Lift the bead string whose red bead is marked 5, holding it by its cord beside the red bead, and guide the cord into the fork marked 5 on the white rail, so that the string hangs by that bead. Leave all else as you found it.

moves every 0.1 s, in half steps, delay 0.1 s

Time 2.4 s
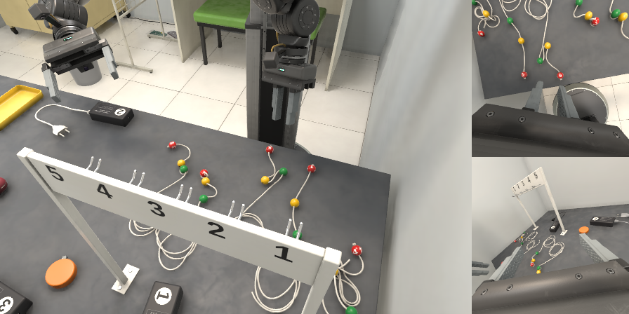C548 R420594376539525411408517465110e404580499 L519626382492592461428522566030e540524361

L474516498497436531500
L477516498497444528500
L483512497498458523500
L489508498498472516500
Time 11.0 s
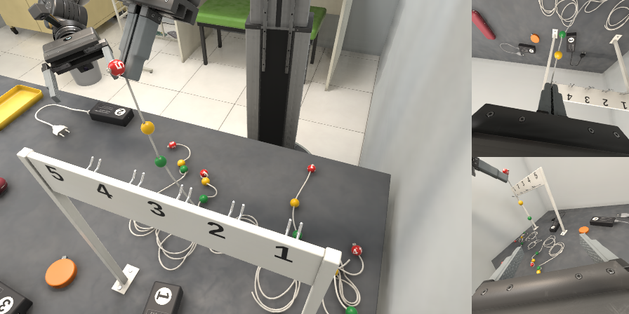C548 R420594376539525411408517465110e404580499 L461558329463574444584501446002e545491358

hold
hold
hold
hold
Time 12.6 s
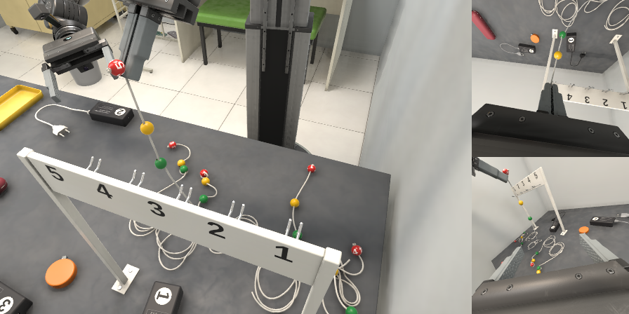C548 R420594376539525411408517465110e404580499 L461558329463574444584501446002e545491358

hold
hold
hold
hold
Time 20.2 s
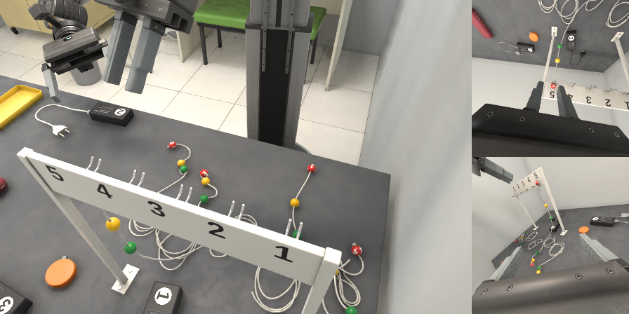C548 R420594376539525411408517465110e404580499 L460559326464574444584500446028e545495357

hold
hold
hold
hold
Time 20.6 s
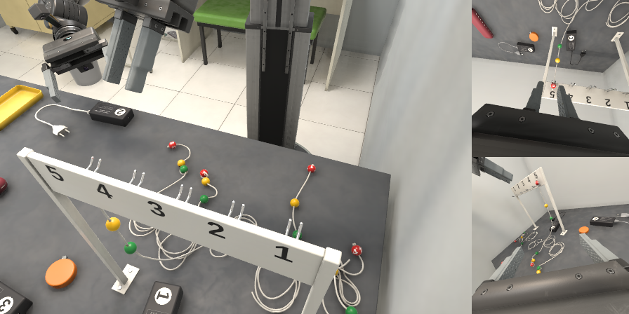C548 R420594376539525411408517465110e404580499 L460559326464574444584500446028e545495357

L500500500
hold
hold
hold
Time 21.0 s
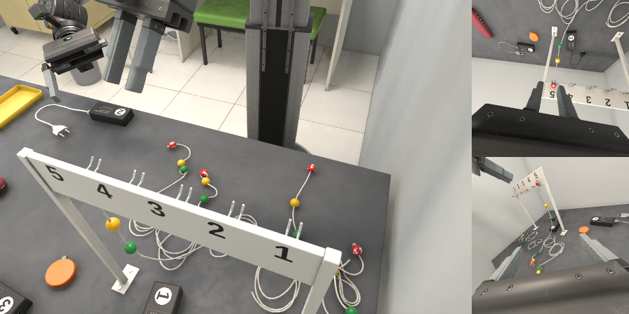C548 R420594376539525411408517465110e404580499 L460559326464574444584500446028e545495357

hold
hold
hold
hold
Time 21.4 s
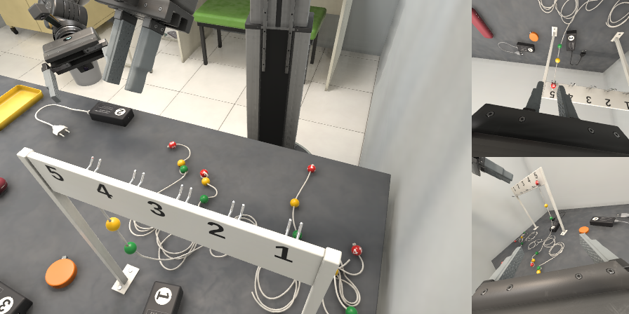C548 R420594376539525411408517465110e404580499 L460559326464574444584500446028e545495357

hold
hold
hold
hold
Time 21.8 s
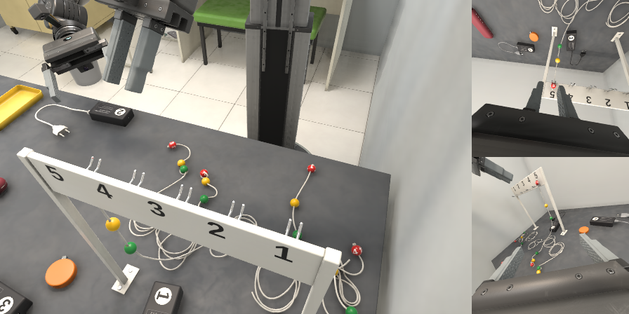C548 R420594376539525411408517465110e404580499 L460559326464574444584500446028e545495357

done
